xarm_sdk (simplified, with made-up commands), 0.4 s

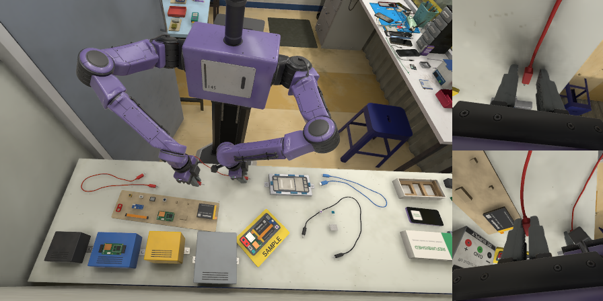R 463 -51 114, 3 30 -95, -100 9 0, 11. L 359 134 17, -4 40 -92, -99 -10 0, 30. Base. Camera 786 97 931, -51 -6 -86, -19 98 4
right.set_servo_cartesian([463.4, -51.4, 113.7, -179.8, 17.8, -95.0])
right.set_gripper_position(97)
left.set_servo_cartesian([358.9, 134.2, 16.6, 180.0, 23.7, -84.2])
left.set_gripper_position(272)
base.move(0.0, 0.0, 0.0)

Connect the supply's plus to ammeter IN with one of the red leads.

right.set_servo_cartesian([464.0, -51.6, 113.5, -179.8, 17.8, -95.0])
right.set_gripper_position(0)
left.set_servo_cartesian([359.0, 134.2, 14.5, 179.9, 23.6, -84.4])
left.set_gripper_position(1)
